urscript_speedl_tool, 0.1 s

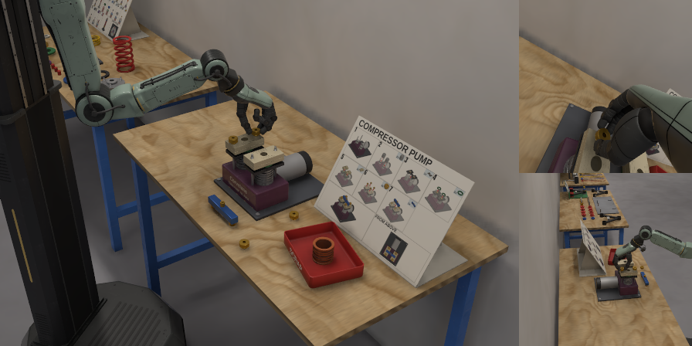R -18 912 1682, 0 100 1, 94 0 34, 19, tips 21 38 148, 31 76 149, 9 77 150, -13 52 68. Base. Camera 1103, 0 54 84, 100 1 0

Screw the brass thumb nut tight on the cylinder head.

speedl(in_tool([0.000, 0.000, 0.000, 0.00, -0.02, 1.16]), a=5)
rq_move(245)
set_thumb([0.000, 0.000, 0.000])
set_index([0.000, 0.000, 0.000])
set_middle([0.000, 0.000, 0.000])
set_ring([0.000, 0.000, 0.000])
set_base([0.000, 0.000, 0.00])
